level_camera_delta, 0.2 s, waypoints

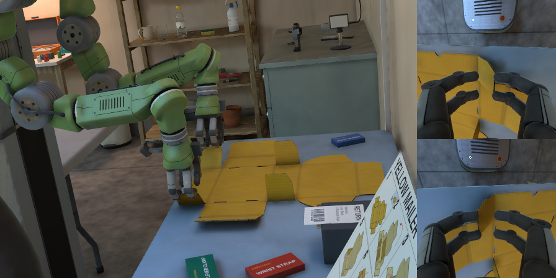R -121 543 1310, 5 97 25, 18 -25 95, 23, tips 19 -19 129, 18 20 130, -18 20 130, -18 -17 129. L -63 543 1602, -5 97 -25, 19 25 95, 23, tips 19 19 130, 18 -20 130, -18 -20 130, -18 18 129. Base. Camera 594, -4 30 95, 99 13 0

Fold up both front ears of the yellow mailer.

R502496509501500500497t500503500i500500499m500500499r500497502 L497496491499501500497t500498500i500500500m500500500r500499500 B500500500
